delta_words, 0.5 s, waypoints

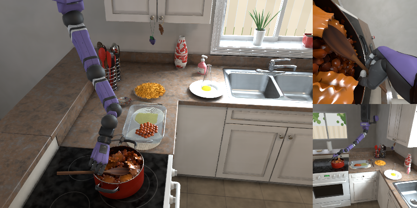R -273 918 817, -41 88 -23, 18 -17 -97, 8, tips 18 29 105, 18 67 105, 7 36 86, -9 32 78, -18 32 70. Base. Camera 1032, 0 55 83, 100 0 0

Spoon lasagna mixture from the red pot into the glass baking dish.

R left 15 up 40 ccw 3 tipright 6 close 1t500500500i500499500m499500500r500500499l500500500 B500500500
